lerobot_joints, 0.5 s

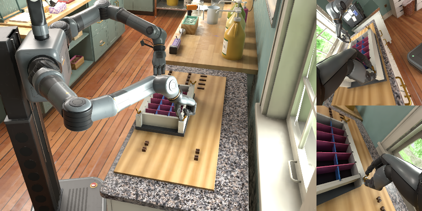R joints 52 77 -54 109 71 -53 27, 630 -253 112, -1 0 -100, 93 37 -1, 4, tips 14 32 124, 25 62 125, 6 44 75, -13 40 67. L joints 89 67 -87 98 132 -56 -60, 564 124 112, 1 1 -100, 7 100 1, 5, tips 22 -32 124, 25 -62 125, 6 -45 64, -13 -42 57. Torso joints 688. Base. Camera 375 -1301 874, 11 83 -55, 99 -13 0
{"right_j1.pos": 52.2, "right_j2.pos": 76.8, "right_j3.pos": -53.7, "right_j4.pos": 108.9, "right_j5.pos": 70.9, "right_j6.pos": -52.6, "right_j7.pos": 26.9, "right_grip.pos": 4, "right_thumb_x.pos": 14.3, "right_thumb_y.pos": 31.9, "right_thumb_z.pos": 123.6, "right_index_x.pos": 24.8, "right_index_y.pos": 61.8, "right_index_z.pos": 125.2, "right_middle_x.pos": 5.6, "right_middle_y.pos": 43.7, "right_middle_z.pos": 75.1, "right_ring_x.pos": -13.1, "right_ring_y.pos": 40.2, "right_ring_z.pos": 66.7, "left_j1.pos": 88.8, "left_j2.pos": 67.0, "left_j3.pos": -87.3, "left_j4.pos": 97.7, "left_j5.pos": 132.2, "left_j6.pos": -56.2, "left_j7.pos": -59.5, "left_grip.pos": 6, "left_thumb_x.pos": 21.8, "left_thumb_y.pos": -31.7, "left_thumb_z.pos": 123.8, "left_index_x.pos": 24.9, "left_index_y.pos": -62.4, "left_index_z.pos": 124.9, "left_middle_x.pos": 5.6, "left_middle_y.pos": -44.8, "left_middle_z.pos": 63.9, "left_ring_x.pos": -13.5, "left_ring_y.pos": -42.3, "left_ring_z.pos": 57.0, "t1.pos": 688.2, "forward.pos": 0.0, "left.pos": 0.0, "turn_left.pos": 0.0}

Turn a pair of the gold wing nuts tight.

{"right_j1.pos": 52.1, "right_j2.pos": 72.7, "right_j3.pos": -55.6, "right_j4.pos": 113.2, "right_j5.pos": 49.0, "right_j6.pos": -69.7, "right_j7.pos": 68.0, "right_grip.pos": 3, "right_thumb_x.pos": 22.2, "right_thumb_y.pos": 32.0, "right_thumb_z.pos": 123.8, "right_index_x.pos": 24.8, "right_index_y.pos": 59.6, "right_index_z.pos": 124.4, "right_middle_x.pos": 5.6, "right_middle_y.pos": 43.7, "right_middle_z.pos": 75.4, "right_ring_x.pos": -13.1, "right_ring_y.pos": 40.2, "right_ring_z.pos": 66.1, "left_j1.pos": 88.7, "left_j2.pos": 67.0, "left_j3.pos": -87.2, "left_j4.pos": 97.6, "left_j5.pos": 132.3, "left_j6.pos": -56.5, "left_j7.pos": -59.9, "left_grip.pos": 0, "left_thumb_x.pos": 18.8, "left_thumb_y.pos": -40.7, "left_thumb_z.pos": 120.8, "left_index_x.pos": 23.9, "left_index_y.pos": -52.6, "left_index_z.pos": 122.1, "left_middle_x.pos": 5.6, "left_middle_y.pos": -44.8, "left_middle_z.pos": 63.5, "left_ring_x.pos": -13.5, "left_ring_y.pos": -43.3, "left_ring_z.pos": 56.2, "t1.pos": 688.2, "forward.pos": 0.0, "left.pos": 0.0, "turn_left.pos": 0.0}
